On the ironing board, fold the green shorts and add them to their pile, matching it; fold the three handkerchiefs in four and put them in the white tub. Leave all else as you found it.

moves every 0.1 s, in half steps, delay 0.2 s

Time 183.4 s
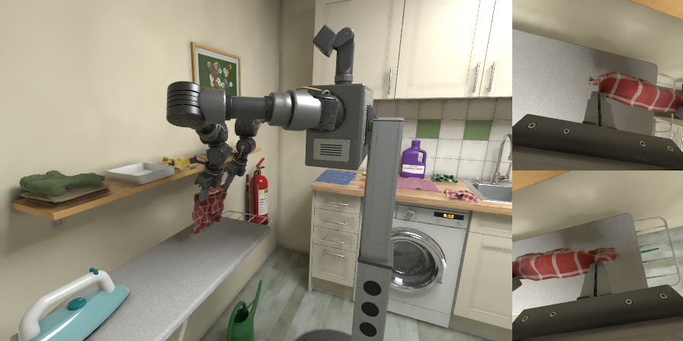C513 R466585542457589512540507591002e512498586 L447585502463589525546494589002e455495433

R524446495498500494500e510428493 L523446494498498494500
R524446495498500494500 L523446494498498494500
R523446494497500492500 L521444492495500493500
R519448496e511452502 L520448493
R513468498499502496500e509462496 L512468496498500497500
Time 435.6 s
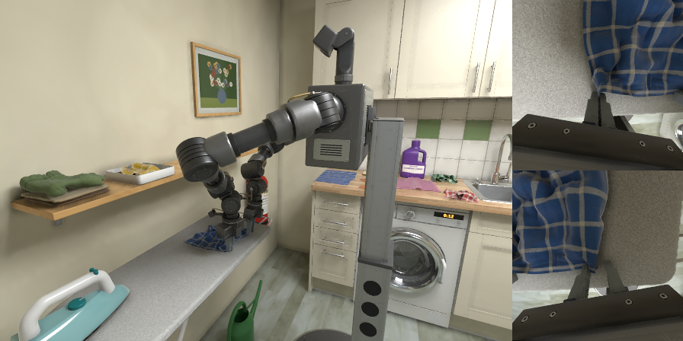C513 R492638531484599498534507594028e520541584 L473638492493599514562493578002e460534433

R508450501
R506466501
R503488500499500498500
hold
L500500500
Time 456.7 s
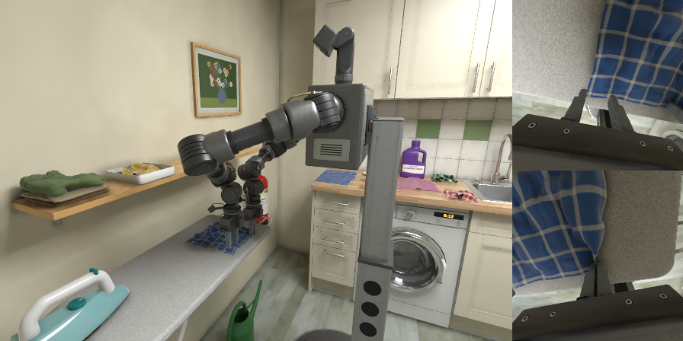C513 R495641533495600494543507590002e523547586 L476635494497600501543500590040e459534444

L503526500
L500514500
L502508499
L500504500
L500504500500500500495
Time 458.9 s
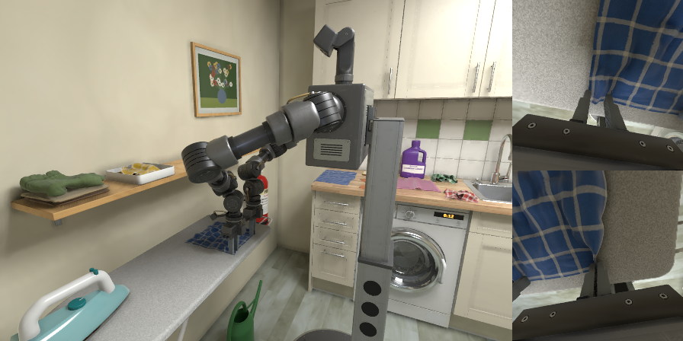C513 R495641533495600494543507590002e523547586 L477641494496600501544500590024e460539445

L501504502500500500495
hold
L501504502500500500497
L502504503
L502504503500500500493
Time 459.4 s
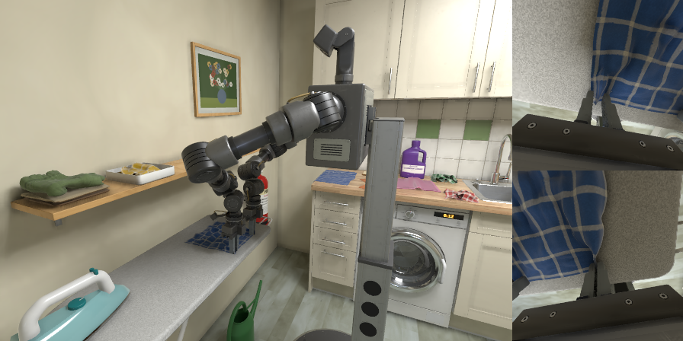C513 R495641533495600494543507590002e523547586 L477641495497600501543500590014e460539445

L503504505500500500493
L503504505
L503504505500500500495
hold
hold
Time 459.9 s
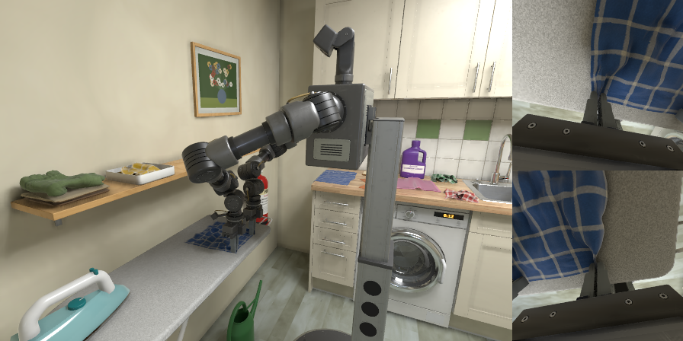C513 R495641533495600494543507590002e523547586 L478641496496600501543501590002e460539447

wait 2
R500484500501500502500 L498486501504500499500
R500466500502500503500 L498466501508500497500
R497456500503500505500 L497452500510500497500
R496454498 L498448497510500497500
R495450496502500503500 L494446499e489460478
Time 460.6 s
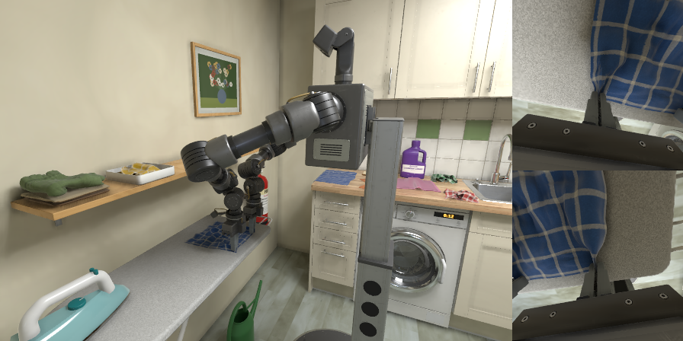C513 R495636533494600495543507590002e522544587 L477637496497600505543497590002e459536442

R493446497502500503500e481452504 L493444500503500500500e487456492
R492440499e477438502 L488440501501500504500
R488436501501500502500e476430500 L488438501
R489436498502500503500e478428496 L489436498501500502500
R488434496502500503500e481424494 L488434496502500503500
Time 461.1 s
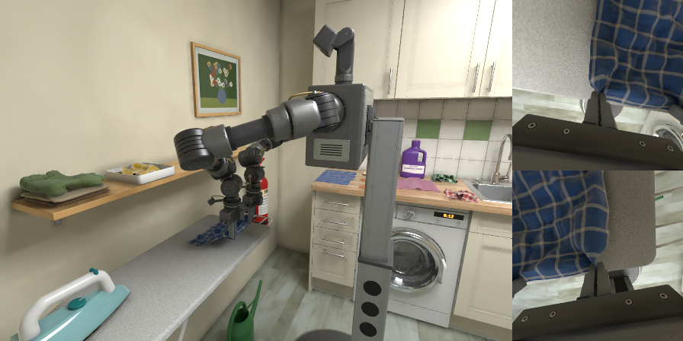C513 R493622532491600497543507590002e517531588 L475621496496599509544493590002e456525438

R489432495502500503500e484424494 L490432497
R492432496e488428496 L492432496500500503500
R497432495501500502500e491426494 L495432496500500503500
R498432497501500502500e494430495 L498432497502500503500
R498430497502500503500e497436495 L499432496e497432492
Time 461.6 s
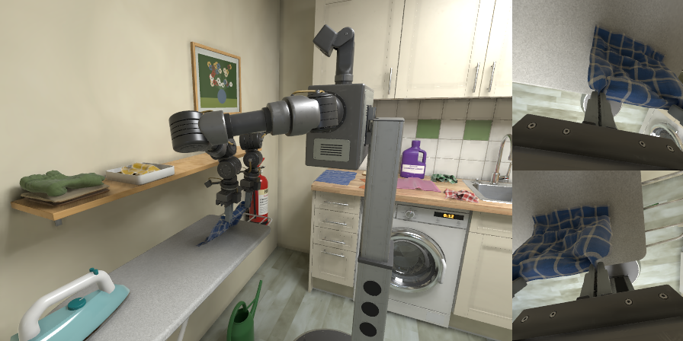C513 R490604531488599498542507590002e513511586 L473603495493599511544493590002e455511436

R498428494e500430493 L500430493501500502500e500426500
R497428492501500502500e502420489 L498428494500500503500e502426496
R498434494501500502500e504432492 L498434494500500503500e507426495
R500458497 L498458497e505448497
R500486500 L500486500500500500500
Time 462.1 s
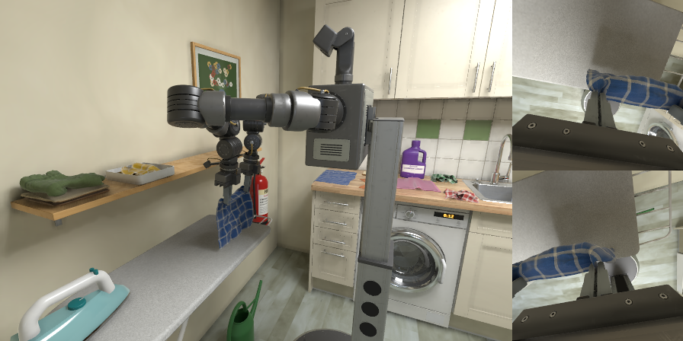C513 R489585530485599500542507590002e513492584 L472584493491599512544493590002e455493434

R498500501 L500498503
hold
hold
hold
hold
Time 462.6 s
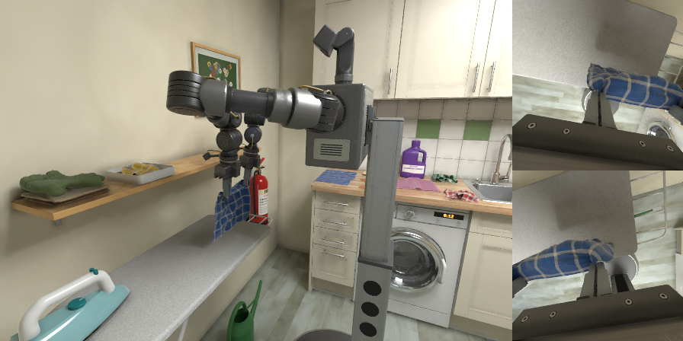C513 R489581529485599500542506590002e513490584 L472581493490599512544493590002e456490434

R503498500
hold
R500500500
hold
hold
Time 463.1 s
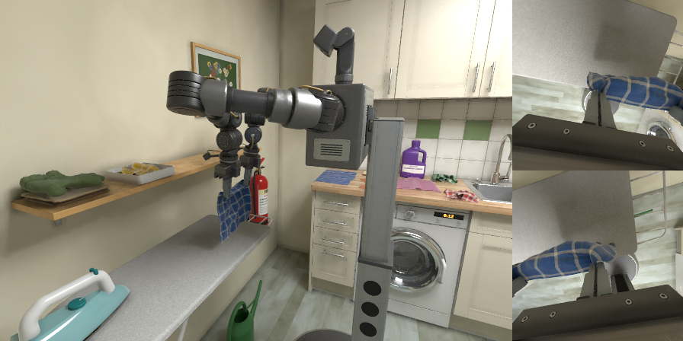C513 R489581529485599500542506590002e513490584 L472581493490599512544493590002e456490434

hold
hold
hold
hold
hold
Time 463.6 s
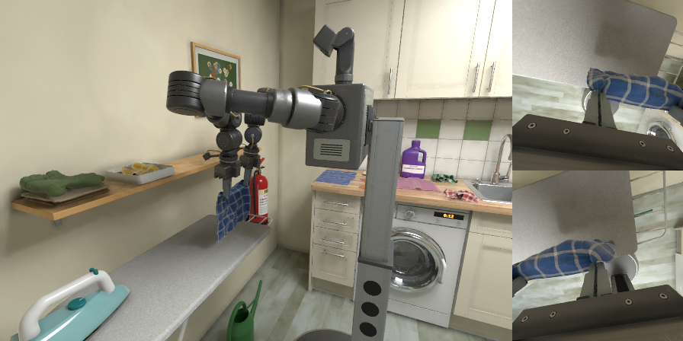C513 R489581529485599500542506590002e513490584 L472581493490599512544493590002e456490434

L500500500
hold
hold
hold
hold
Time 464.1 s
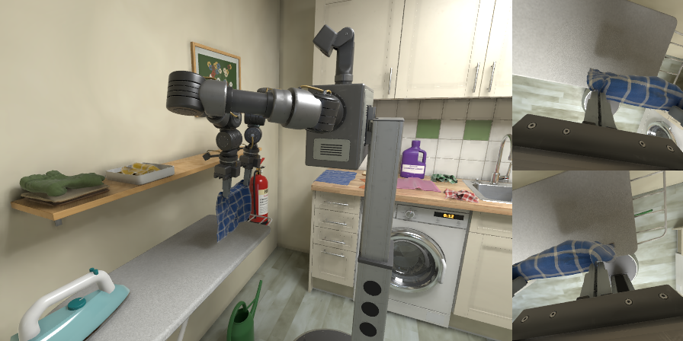C513 R489581529485599500542506590002e513490584 L472581493490599512544493590002e456490434

R501530502 L500530500
R501558502 L500558500499500498500
R500564500499500498500 L500564500
R497552500 L497552500500500497500
R495538503498500501500 L497538502502500499500
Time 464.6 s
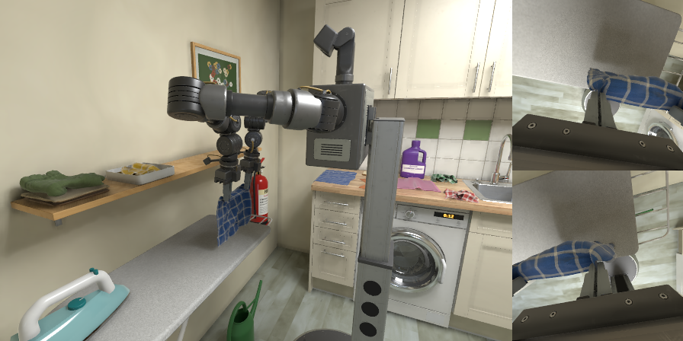C513 R490589529485599500542506590002e512498583 L472589493491599511544494590002e455498435

R492526506501500504500 L492528503502500503500
R484520509 L484520509502500506500
R476518512502500503500 L476516515502500506500
R470516516503500505500e497506500 L472516515502500503500e499506506
R467516516502500506500 L469516515502500503500
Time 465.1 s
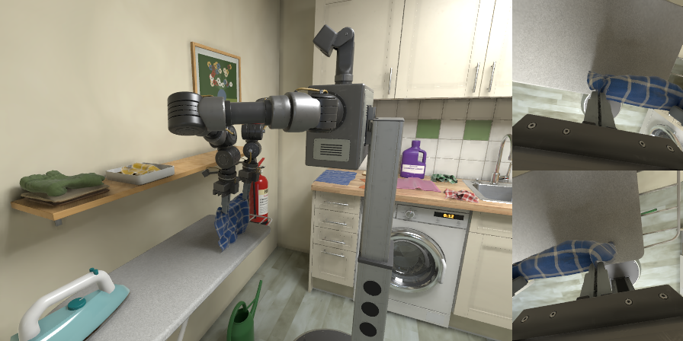C513 R487598531484599500542507590002e512503583 L469597494489599513544493590002e454504435

R469518515502500506500 L467516516505500507500
R470518516503500508500 L469518515504500509500
R468518518504500509500 L467518516504500509500
R464518518504500509500 L464518518504500509500
R462518519504500509500 L462520519504500509500
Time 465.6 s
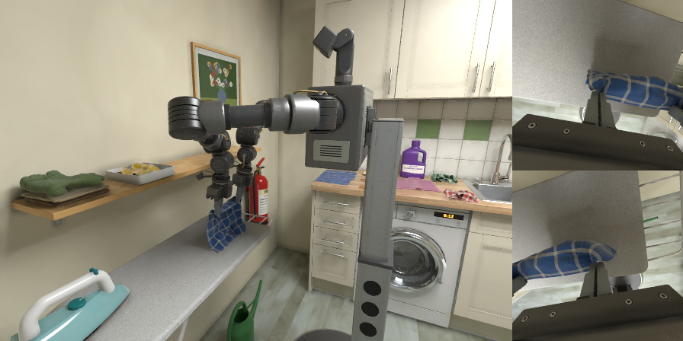C513 R478603535478598503542507591002e512506583 L460602498484598515544493589002e454508436

R462520519504500509500 L462520519504500509500
R462522519504500509500 L462520519506500508500
R464520518504500509500 L464520518506500508500
R464522518504500509500 L466522517504500509500
R467524516504500509500e503534498 L467524519504500509500e501516509
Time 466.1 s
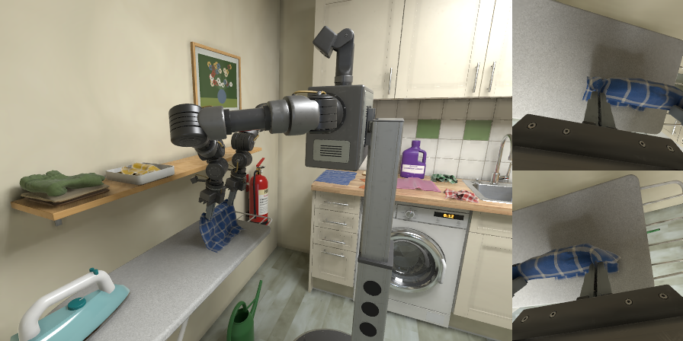C513 R467608540471595506541507591002e512510582 L450608503477595519545493589002e454513437

R466526517505500511500e504538499 L466526517505500511500e503516508
R467526519505500511500e506536501 L466526517505500511500
R467526516504500509500e506540498 L467528516506500508500
R467526516504500509500e506534498 L467528516506500508500
R467528516505500511500e508538494 L467528516505500511500
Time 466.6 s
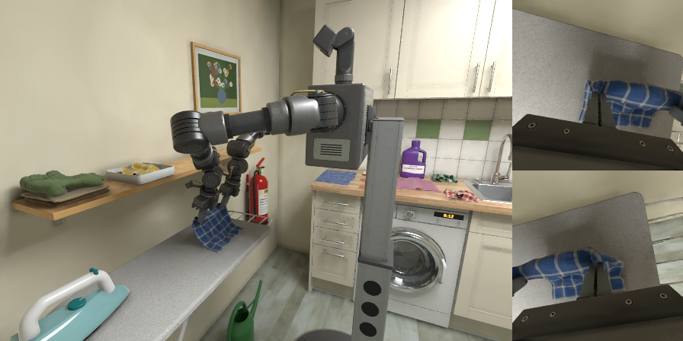C513 R458615544462592510540506591002e513520581 L441615508468592522546494589002e455518440

R472528515505500511500e509540496 L472526515505500511500
R483518510 L483516510
R493506505
hold
hold
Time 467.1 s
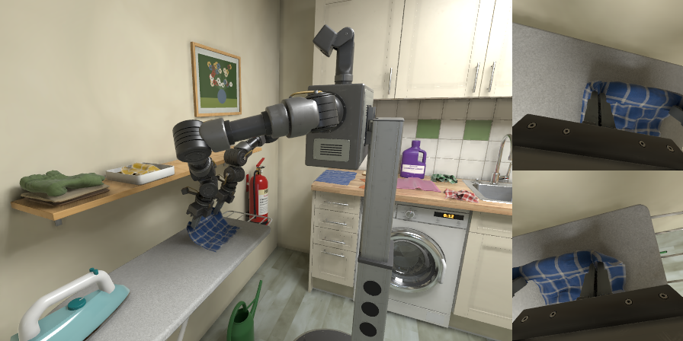C513 R451621548456589513540506591002e514527580 L434621511462589526546494589002e456523441

hold
hold
R517510496495498496500 L518510495500502493500
R535520490488498494500 L536520489501502487500
R544524489484496492500 L545524488503504483500
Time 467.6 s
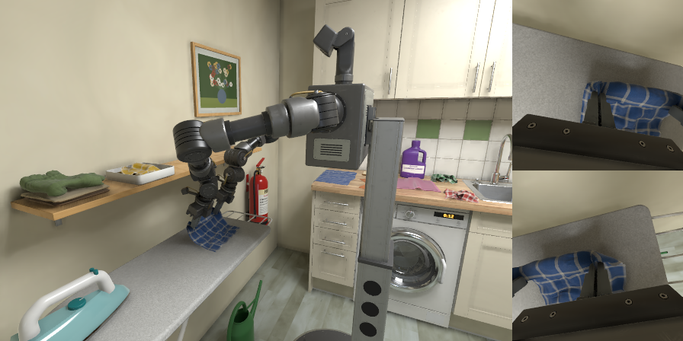C513 R451621547456589513540506591002e515527581 L434621511463589526546493588002e456523441

R542522490486496490500 L544522489503504483500
R539522489486496490500 L541522488503504483500
R536524489484496492500 L540524487500504483500
R534524489483496493500 L540522487502504482500
R534522489481498491500 L536520489505502482500
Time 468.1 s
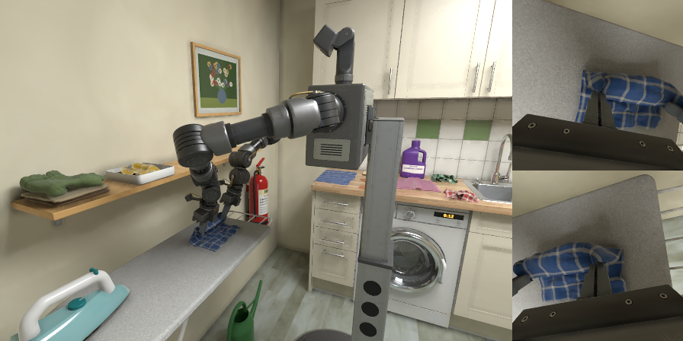C513 R462627545463593500538515591002e517531590 L445627508477593529547485587002e457527436

R535520490481498491500 L536522489506502481500
R535520490480496492500 L535522487507502478500
R532520490480496492500 L535520487505504479500
R529520489480498492500 L534520489506504481500
R529520492481498494500 L532518490506502481500
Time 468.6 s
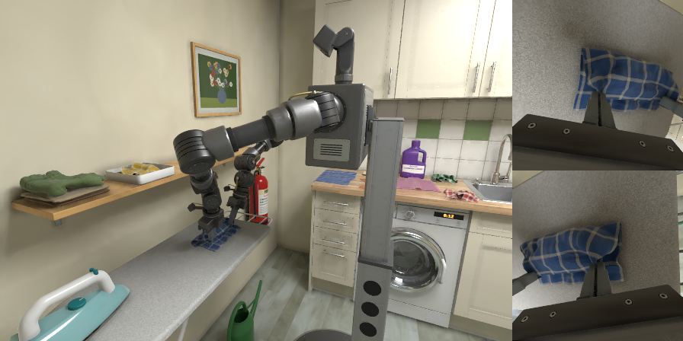C513 R471633542471594483537527589002e522537599 L455633505495594533546473585002e459530432

R529520492483498493500 L529518489506502481500
R518510495489498495500 L517512493504502488500
hold
R500500500
hold
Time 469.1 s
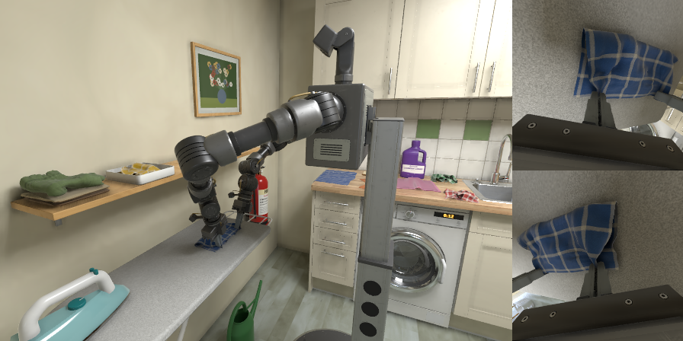C513 R477637540476592470537537585002e526541604 L462637503509592537543463582002e461533429

hold
R502500499500500500510 L501498502500500500510
L500498500
R503500500
R501500502
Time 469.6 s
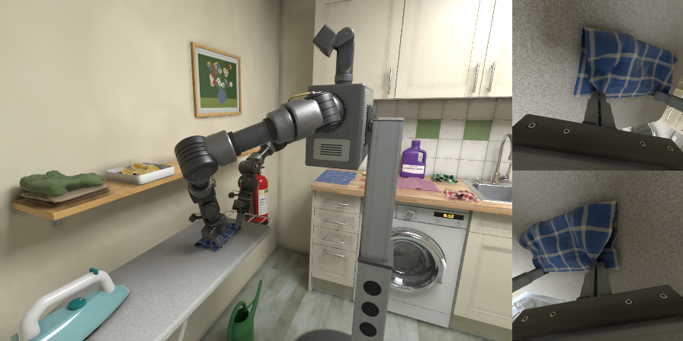C513 R477638540477592470537537585005e526541603 L462637503509592537543463582010e461533429

R501500502500500500504 L500500500500500500504
R501500502 L500500497
R502500503500500500508 L499500496500500500508
R503500505 L498500494
R505498507500500500503 L497500492500500500503
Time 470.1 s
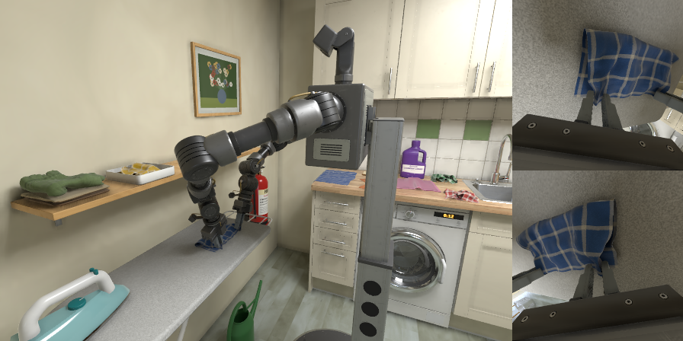C513 R478638540477592470537537585024e526541604 L461637502509592537543463582024e461533429

R505494511 L495496489
R507490517500500500503 L491490484500500500503e499486488
R512486524 L489484478e499480481
R514478527500500500503 L488478476498500501503e499478478
R513466532504500502500 L487468478496500505500e499472481
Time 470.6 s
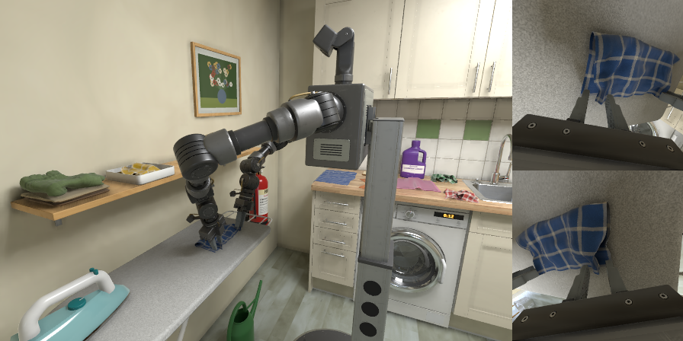C513 R479636544477592470537537585030e527540608 L459635498509592537543462582030e461530426

R514454537508500501503 L486458483493498510503
R516438543511502502500 L484444487491498511500
R513432542511502502500e500440534 L484438492491498511500
R508456529e498456518 L489458495
Re499482506 L496486498498500504500
